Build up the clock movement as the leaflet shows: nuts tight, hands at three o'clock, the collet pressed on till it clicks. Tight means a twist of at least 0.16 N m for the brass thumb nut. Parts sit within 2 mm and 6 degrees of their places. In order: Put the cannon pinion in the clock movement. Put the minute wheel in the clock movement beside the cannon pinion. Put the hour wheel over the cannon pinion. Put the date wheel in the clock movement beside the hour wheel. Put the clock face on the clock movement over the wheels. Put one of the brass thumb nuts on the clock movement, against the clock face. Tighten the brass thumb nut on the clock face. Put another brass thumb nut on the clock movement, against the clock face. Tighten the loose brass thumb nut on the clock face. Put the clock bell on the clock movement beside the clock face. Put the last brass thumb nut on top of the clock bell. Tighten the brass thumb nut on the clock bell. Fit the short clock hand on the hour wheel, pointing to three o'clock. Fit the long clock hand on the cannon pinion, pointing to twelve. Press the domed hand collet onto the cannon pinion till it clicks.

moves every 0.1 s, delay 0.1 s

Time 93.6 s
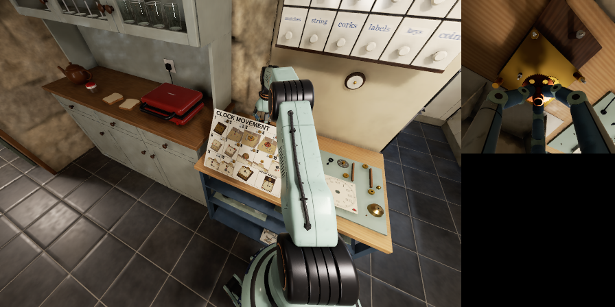C549 R545647436501600503593500463012t500486646i511508646m487507646e540563350

Rt499510495
Rt499510495
Rt499510495
Rt499510495
Rt499510495m516494492
R500501500t499510495
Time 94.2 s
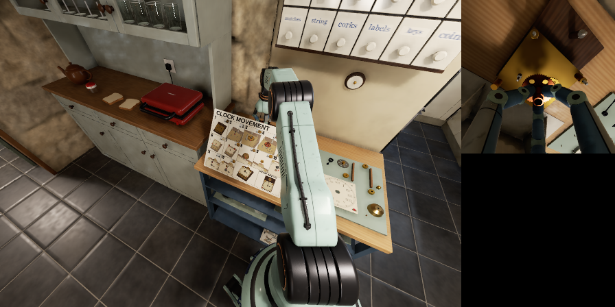C549 R545648436501600503593500463012t500486646i511508646m487507646e540563350

R500503500t498510495
R500505500t498510495
R500504500t498510495m516493491
R500503499t498510495m514494492
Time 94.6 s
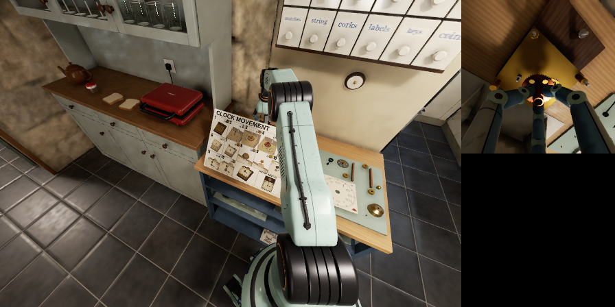C549 R545649436501600503593500463012t500486646i512508646m487508646e540563350

Rt498510496i484492491
Rt498510495m514494493
Rt498510495
Rt498510495
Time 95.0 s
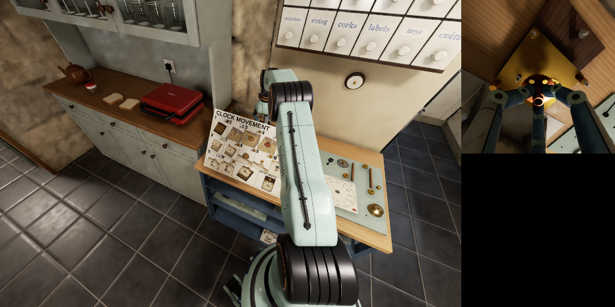C549 R545649436501600503593500463012t500486646i512507646m488507646e540563350

R500503500t498510495
R500503501t498510495
Rt498510495
R499503500t498510495
Rt498510495
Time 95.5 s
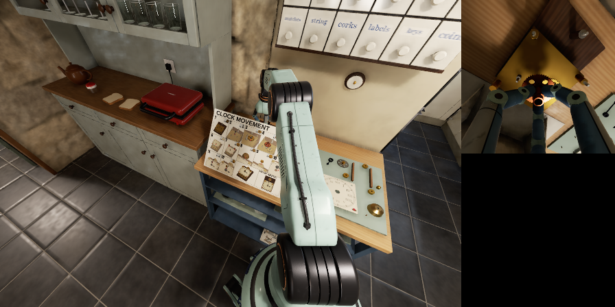C549 R545649436501600503593500463012t500486646i512508646m488508646e540564351

R499503499t498510495
Rt498510495
R500503498t498510495
R501503498t498510495
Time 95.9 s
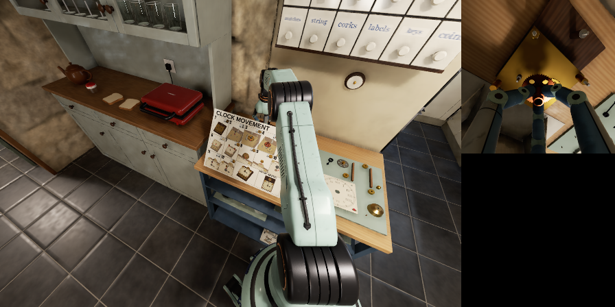C549 R545649436502600503593500463012t500486646i512508646m488508646e539563350

R501503499t498510495
R502503500t498510495
Rt498510495
R501503501t498510495
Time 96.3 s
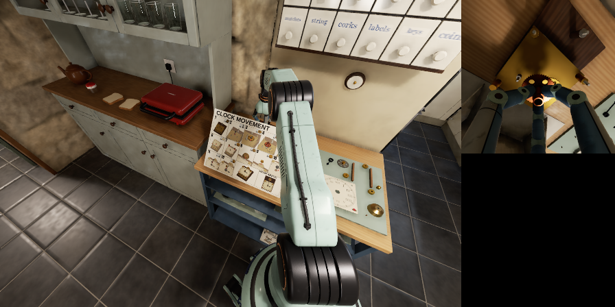C549 R545650436501600503593500463012t500486646i511508646m487507646e540563350

R500501502t498509495m514494493
R499501502t498509496
Rt498509496
R499499500t498509496
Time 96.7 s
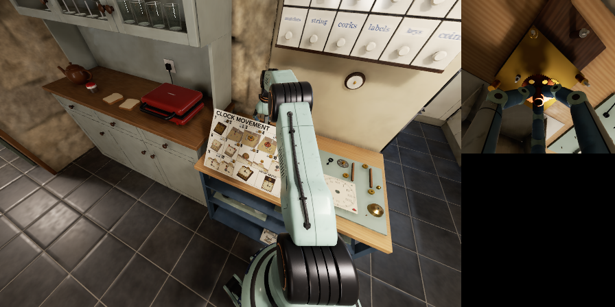C549 R545650436501600502593500463012t500486646i511508646m487508646e540564351

Rt498510495
Rt498510495m515493492
Rt498510495
Rt498509495m515494492
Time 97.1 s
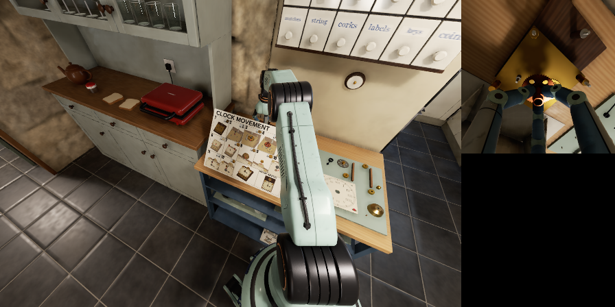C549 R545650436501600503593500463012t500486646i511508646m487508646e540564350

Rt498509495
R500500500t498509495i484492490
R500505500t498509496m514494493
R500510500t498509496
R500512501t498509495m515494492
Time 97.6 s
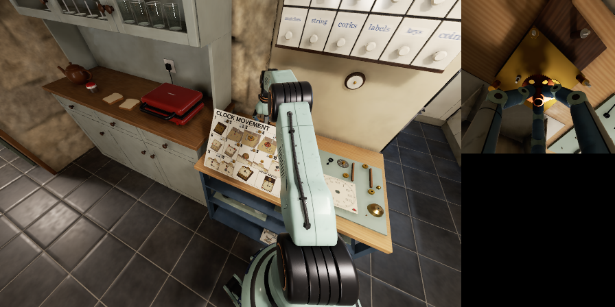C549 R545652436501600503593500463012t500486646i511508646m487508646e540565351

R500512501t498509496m516493492
R499511500t498509496i484493491m514494493
R499511501t498509496
R500508501t498509496
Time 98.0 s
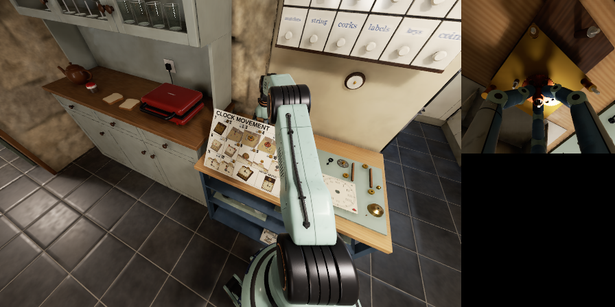C549 R545657436501600503593500463012t500486646i511508646m487508646e540567352

R500505501t498509495
R500502500t498509495m515494492
Rt498509495
Rt498509496
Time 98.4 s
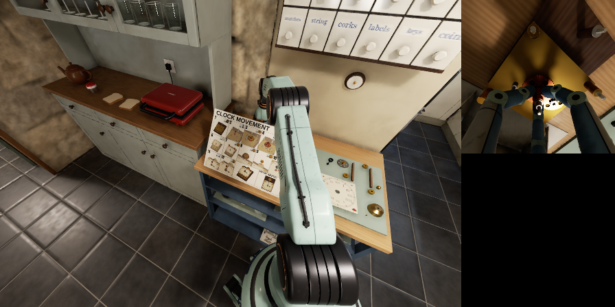C549 R545659436501600503593500463012t500487646i511508646m487508646e540568352

Rt498509496
R500501501t499507497i488494493m511495495
Rt500502499i496498498m504498499
Rt500499500i501501500m499500500
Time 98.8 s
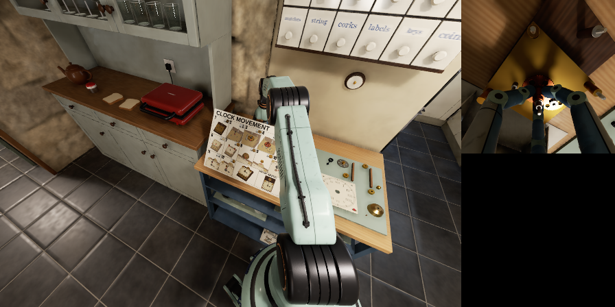C549 R545659436501600503593500463013t500486646i511509646m486508646e540568352

Rt500497500i503502500m497502500
Rt500495500i504502500m496503500
hold
Rm498501500
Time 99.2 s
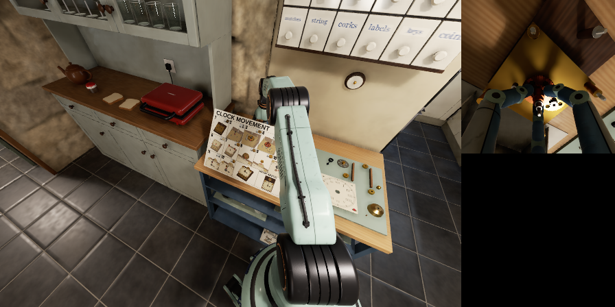C549 R545659436501600503593500463022t500482646i515511646m483510647e540568352

Rt500498500i502500500
R500498500i502500500
R500489500i502500500
R501480499t500499500
R505474497502500500500
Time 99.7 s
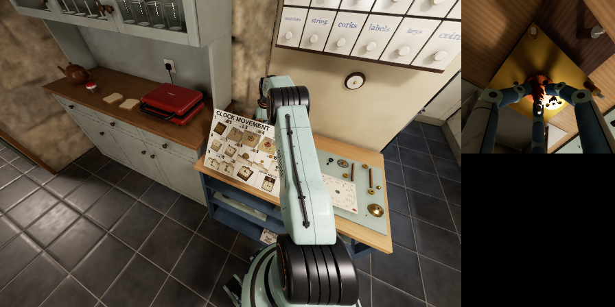C549 R545656436501600503593500463025t500480646i517511646m482511647e540566351

R512473494504500499500
R525479488509500498500
R537488482514500497500
R543494479516500497500
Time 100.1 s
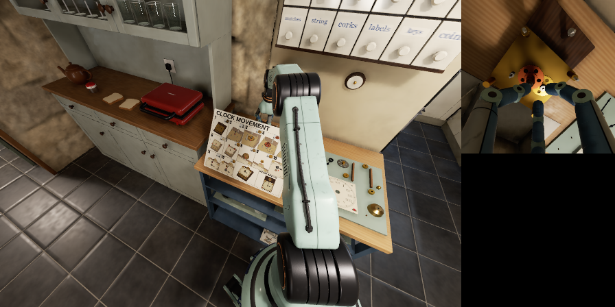C549 R553646432503599514593502463026t500479646i518511646m482511647e543548342

R544497478516500497500
R546499478514500496500
R547500479511501496500
R547502479508501496500
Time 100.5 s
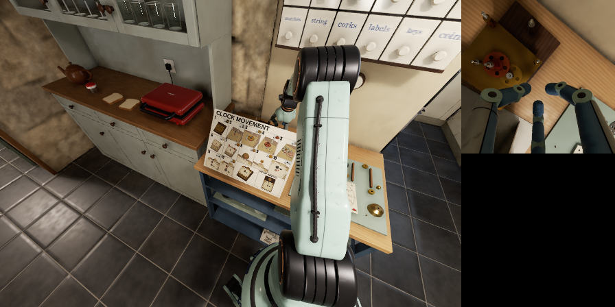C549 R573645424508593535593506464026t500479646i518511646m482511647e549536332

R546503479505500496500
R546504480502500496500
R546504480501501496500
R545506480499501496500
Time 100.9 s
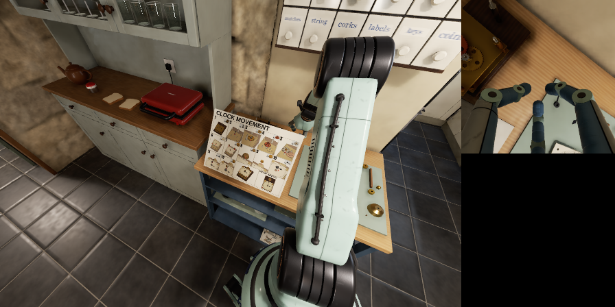C549 R594646415514590542593503464026t500479646i518511646m482511647e558533328

R545507480497501497500
R546508480495501499500
R547509481493501500500
R546512481491501502500
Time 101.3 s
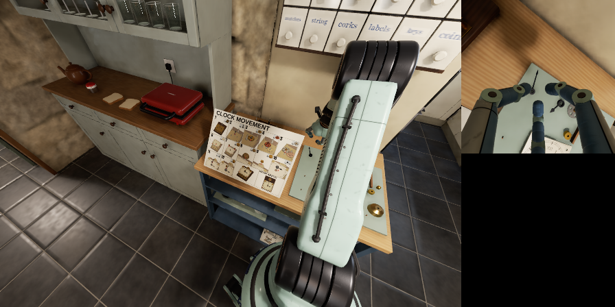C549 R615649406517592537593498463026t500479646i518511646m482511647e568537328

R544513482490500503500
R544515482488500505500
R544517482486500507500
R543517484485500508500
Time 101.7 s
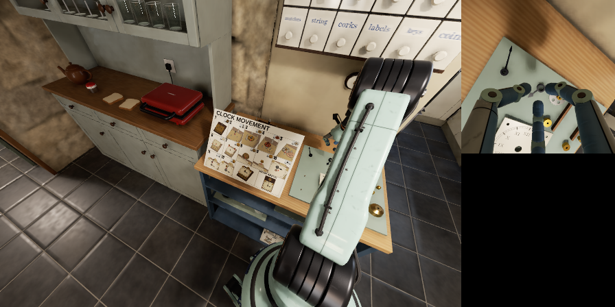C549 R635655397510597520593498463026t500479646i518511646m482511647e583548330

R540518485485500508500
R529520488489500505500
R517520493493500503500
R508512497
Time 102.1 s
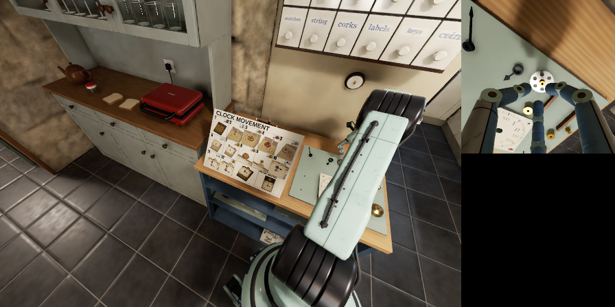C549 R649664390500600501593501463026t500479646i518511646m482511647e594566333

hold
hold
hold
R499510500
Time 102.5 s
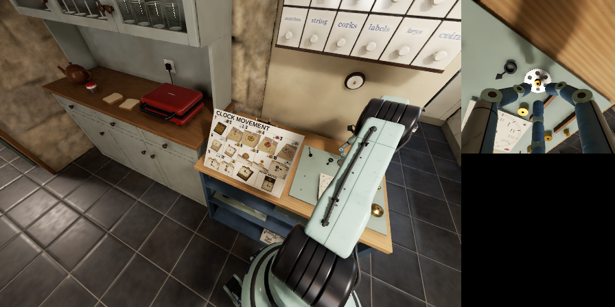C549 R650666390499600500593501463026t500479646i518511646m482511647e595567334

R499519499
R499520499
R500516500
R500513500
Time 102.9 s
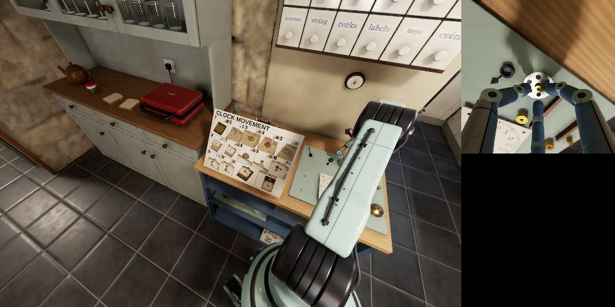C549 R650673390499600500593501463026t500479646i518511646m482511647e596571335

R500510500
hold
Ri501500501
hold
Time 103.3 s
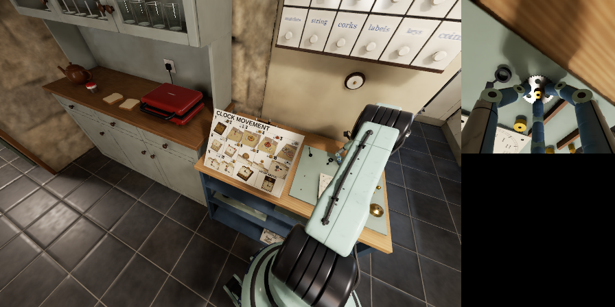C549 R650675390500600500593500463025t500479646i517510646m482510646e596572335

Ri502500501
Rt500500501
R500502500m500501501
R500500501
Rt500499500i502500501
Rt500499500
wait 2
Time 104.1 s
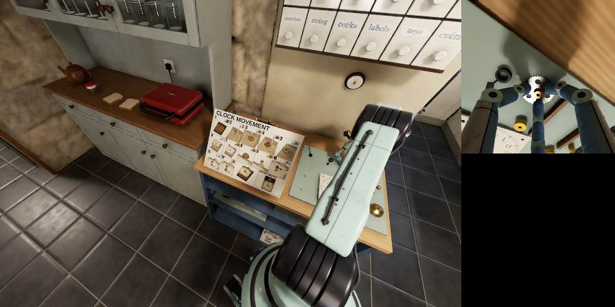C549 R650675390500600500593500463026t500479647i518510647m482511647e596572335

Rt500506500i496498500m505497500
hold
Rt500506500i495497500m505497500
Rt500506500i495497500m505497500
Rt500506500i495497500m505497500
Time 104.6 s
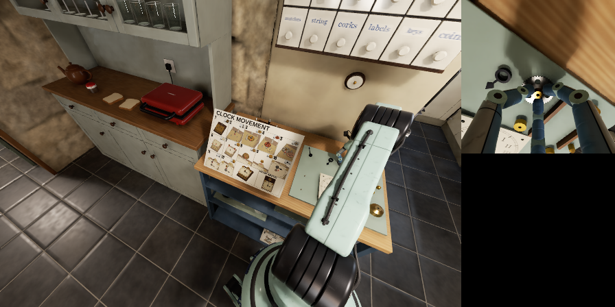C549 R650675390500600500593500463014t500486647i514508647m487508647e596572335

Rt500506500i495497500m505497500
Rt500500499i495497499m501499499
Rt500505497i495497497m506496497
Rt500509495i491495494m510494494
Rt500513494i488493492m514492491
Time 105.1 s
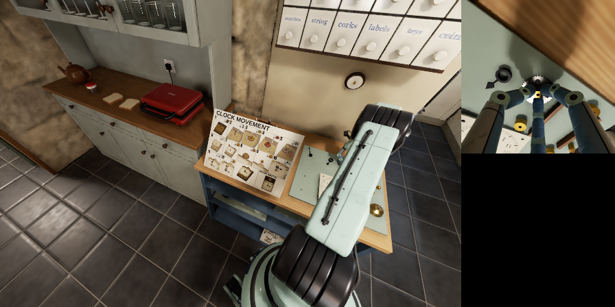C549 R650675390500600500593500463009t500488647i511506647m489507647e596572335

Rt500512494m513492492
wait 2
R500493500i488494493
R500485500
R500478500
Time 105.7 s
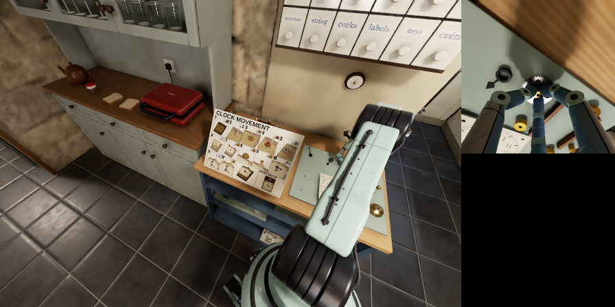C549 R650673390499600500593500463008t500489647i510506646m489507647e596570334

R500477500
R500485500
hold
hold
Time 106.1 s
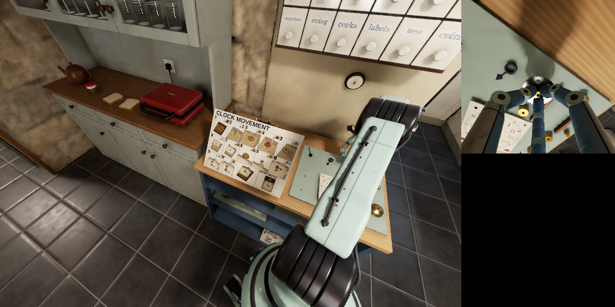C549 R650666390500600500593500463008t500489647i510506646m489507647e595566334

R488494505504499498500
R474488509508498495500
R463482512511498493500
R457481515513498493500
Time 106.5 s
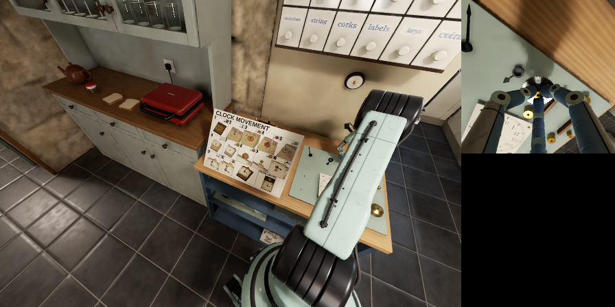C549 R643662393504600508594499465008t500489647i510506646m489507647e586554332

R453480517513497494500
R453482517512497494500t500510495m512490492
R454483517511497495500
R453484517509497496500
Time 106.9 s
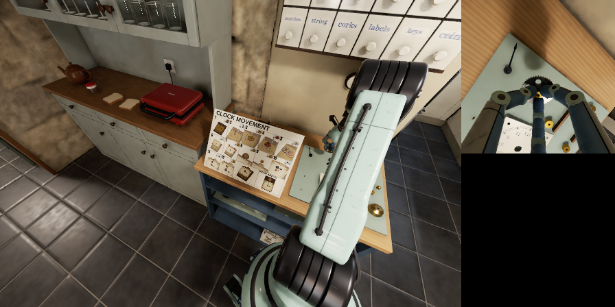C549 R623654401514595528595496468008t500489647i510506646m489506647e571539329

R452486518508497497500
R453488518507496498500
R452490519505496500500
R452492519503496501500
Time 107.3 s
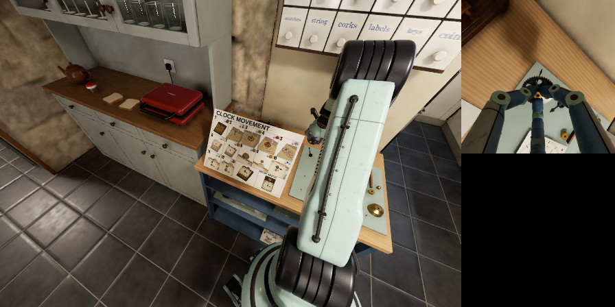C549 R601648409516590539596495473008t500489647i510506646m488506647e558533327

R451494520501496502500i489494494m514492492
R451494520500496503500
R452495519498496503500
R452495519495497503500
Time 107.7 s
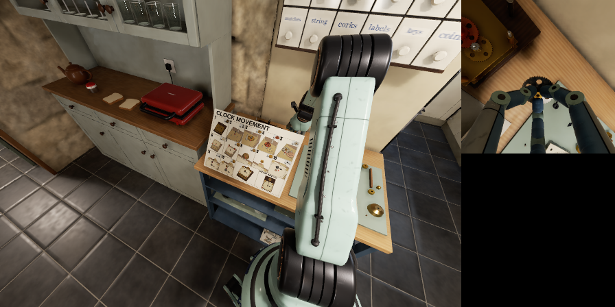C549 R580645418511590541598498478008t500489647i510506646m489506647e549533329

R451495521492497503500
R451495521490496503500
R452495521487496503500
R452495522484497503500
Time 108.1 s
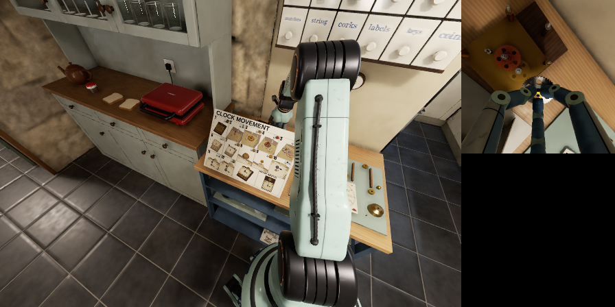C549 R558643426505595529599499483008t500489647i510506646m489506647e542540336

R453498522483497503500
R456502519484497503500
R468511514488498503500
R482520508493498502500
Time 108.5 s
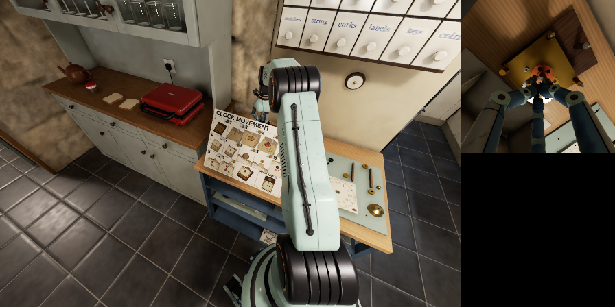C549 R538643434501600505599499487008t500489647i510506646m489506647e536559348

R492524503
R498522501
R500513500
R500504500
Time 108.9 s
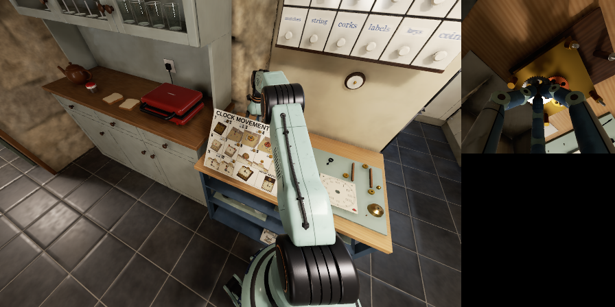C549 R535653436500600501599500489008t500489647i510506646m489506647e535566351

hold
hold
R499503501499500501500
R499507501499501501500
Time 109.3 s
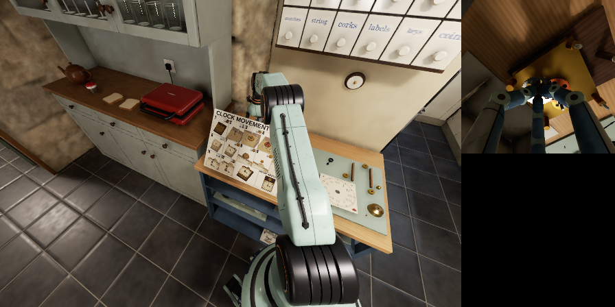C549 R534654436499600501599501489008t500489647i510506646m489506647e535567352

R500508501
R500505500
R500503500
hold
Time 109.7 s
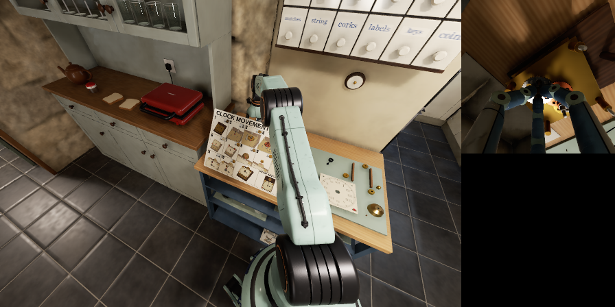C549 R534656436499600500599501488008t500489647i510506646m489506647e535569352

hold
hold
R500503500
R500507500
R500508500
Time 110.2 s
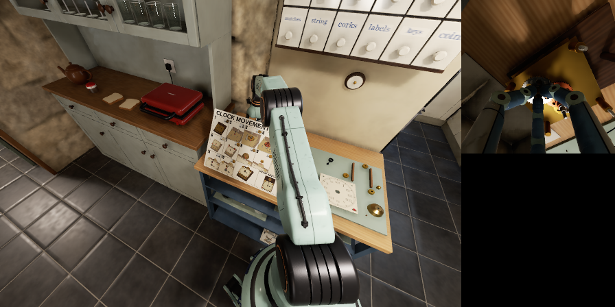C549 R534657436499600500599501488008t500489647i510506646m489506647e535570353

R500505500
R500502500
hold
hold
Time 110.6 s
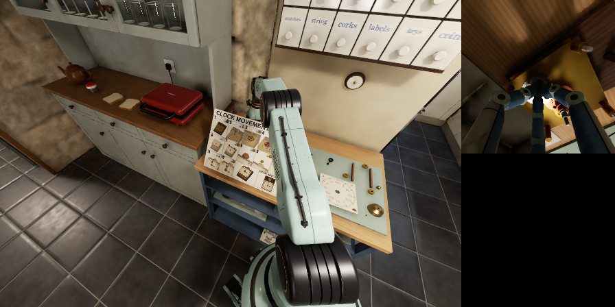C549 R534659436499600500599501488008t500489647i510506646m489506647e535570353

Rt499505497i495497497m507496496
Rt500499500i499500500m501500500
Rt500498500i502501500m498501500
Rt500496500i503502500m496502500
Rt500489500i509505500m491505500
